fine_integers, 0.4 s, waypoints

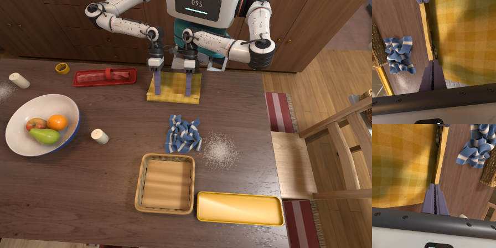R 458 -82 39, 54 17 -82, 79 23 57, 2. L 413 62 39, 54 16 -83, -79 -24 -56, 2. Base. Camera 897 215 754, -41 -13 -90, -34 94 2
45792,-8238,3854,16155,21692,6776,194,41332,6232,3903,-21010,15650,-4838,197,0,0,0

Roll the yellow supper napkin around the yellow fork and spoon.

45633,-8269,3708,16107,21657,6812,290,41138,6174,3719,-20966,15634,-4845,331,25,0,0
